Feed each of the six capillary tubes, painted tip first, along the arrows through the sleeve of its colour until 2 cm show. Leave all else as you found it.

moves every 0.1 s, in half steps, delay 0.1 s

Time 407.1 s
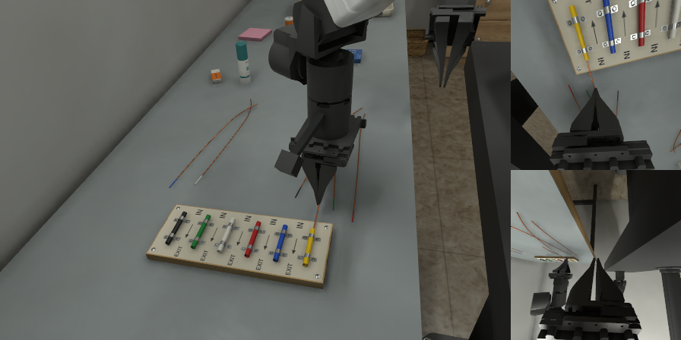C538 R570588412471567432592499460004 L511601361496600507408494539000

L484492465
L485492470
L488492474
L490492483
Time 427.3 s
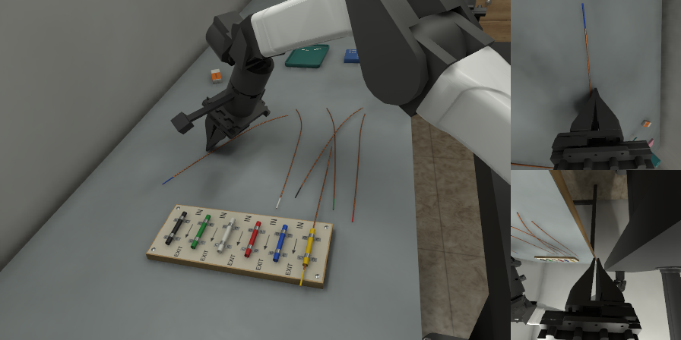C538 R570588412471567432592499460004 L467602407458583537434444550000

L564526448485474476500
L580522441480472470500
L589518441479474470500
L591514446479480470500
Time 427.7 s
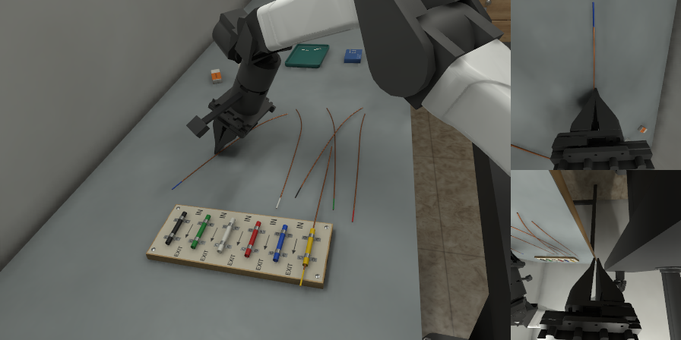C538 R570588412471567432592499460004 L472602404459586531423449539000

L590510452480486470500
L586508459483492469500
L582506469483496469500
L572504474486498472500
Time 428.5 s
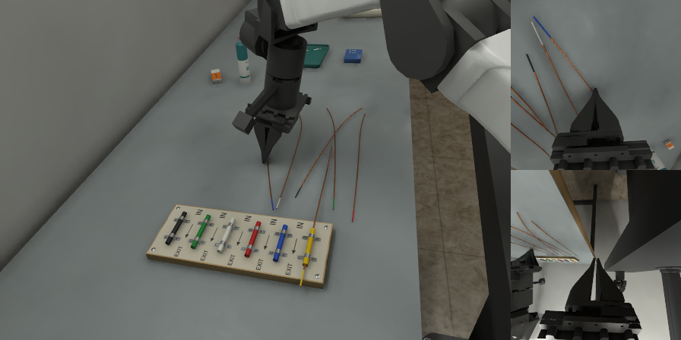C538 R570588412471567432592499460004 L493604395480597515410476536000

L496502484
L486494488495500495500
L482486487497500497500
L493476488498500500500
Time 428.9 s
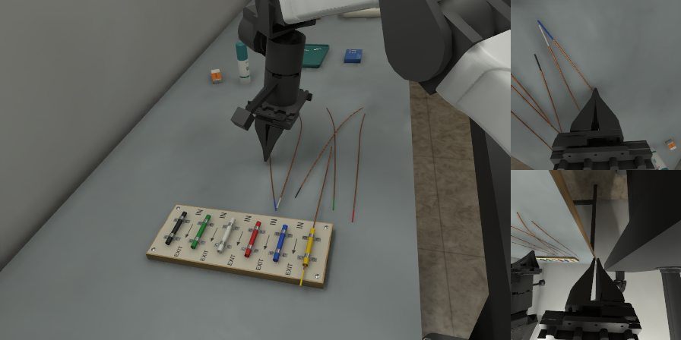C538 R570588412471567432592499460004 L492602393482598513410479537000

L504472491
L506470491500500500500
L504466493
hold
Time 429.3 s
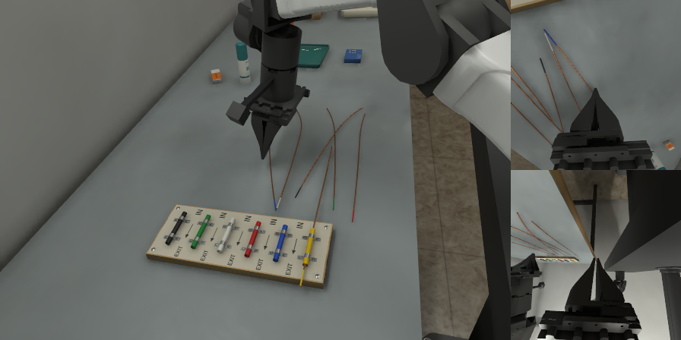C538 R570588412471567432592499460004 L492599392483598512409480537000

hold
hold
hold
L513476505502502500500
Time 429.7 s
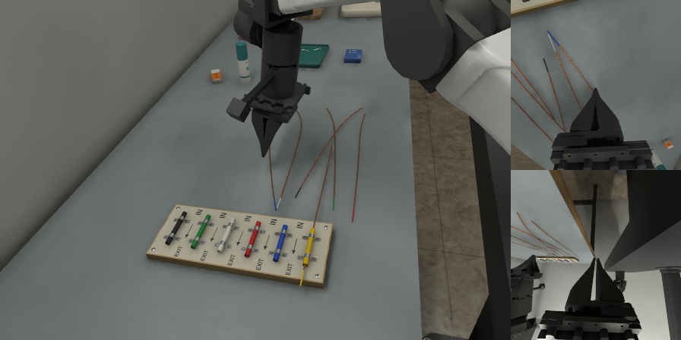C538 R570588412471567432592499460004 L492598392483598512409480537000

L533476508503502497500
L566478508500506492500
L597482509498510485518
L609484508496510484500
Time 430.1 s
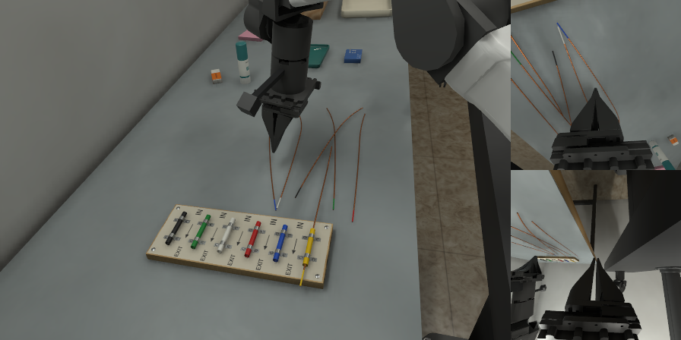C538 R570588412471567432592499460004 L500596393486598512410483540000

L604488503496508484500
L571496497497506489500
L541506494496504491500
L519514497
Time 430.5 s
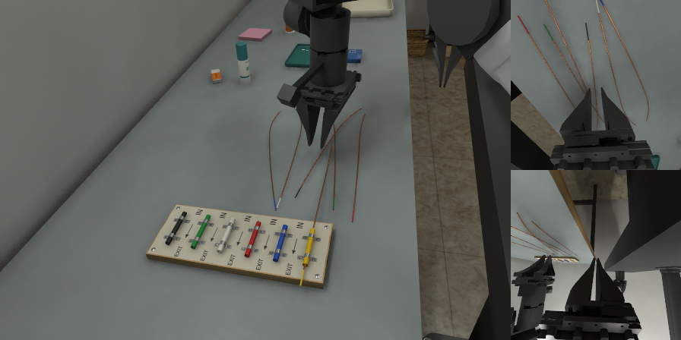C538 R570588412471567432592499460004 L516597393496600508411493545018

L511516498499500498500
L505518495
L503514497499498498500
hold
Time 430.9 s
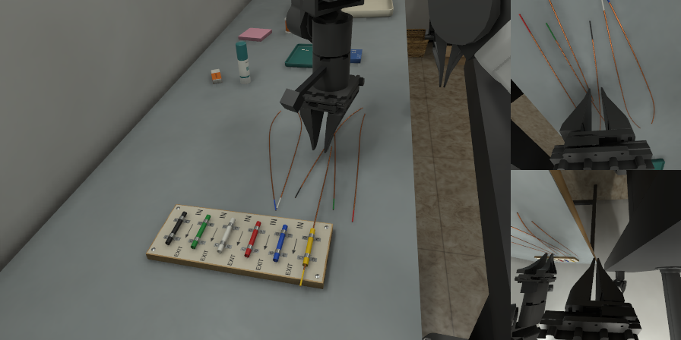C538 R570588412471567432592499460004 L517599393497600508411494545018

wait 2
L496518499498500500500
L488524499
L485528501
L481528502500500502500
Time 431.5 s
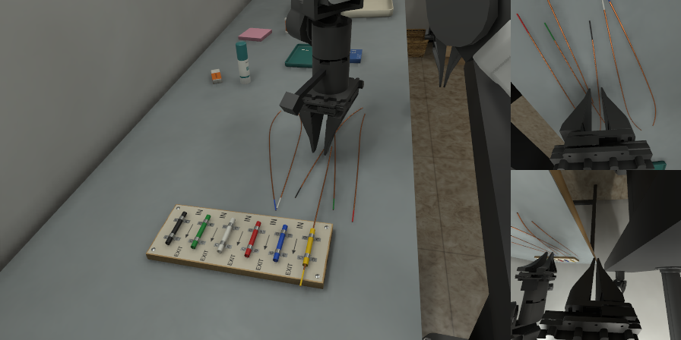C538 R570588412471567432592499460004 L516601393497600507411494546018

L483526502
L487524501500500502500
L493526494
L496528491494502499500
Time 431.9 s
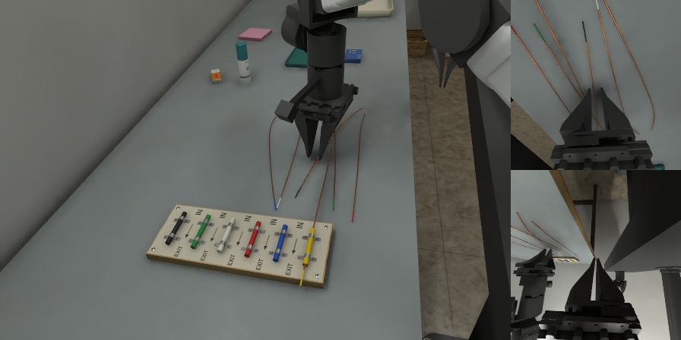C538 R570588412471567432592499460004 L514603393496600508411493545018

L497530489
L498530489494500499500
L498530489
L498534489494500499500
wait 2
L498534489494500499497
hold
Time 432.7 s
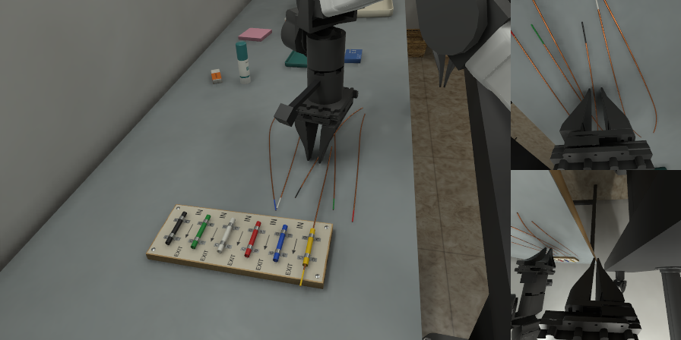C538 R570588412471567432592499460004 L514605393497600507411494546018

hold
L497534489494500499497
hold
L496534491496500501497
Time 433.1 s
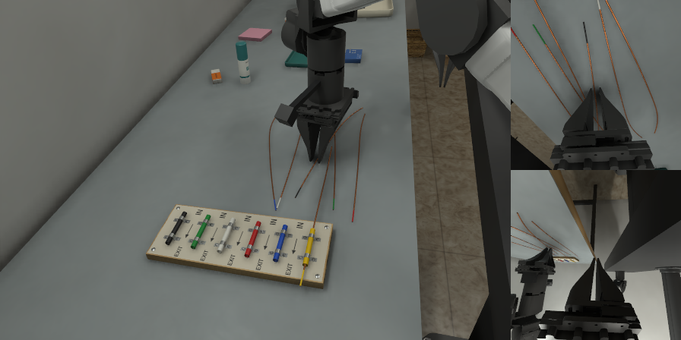C538 R570588412471567432592499460004 L515605393497600507411494546012

hold
L496534491494500499497
hold
L496534491496500501497
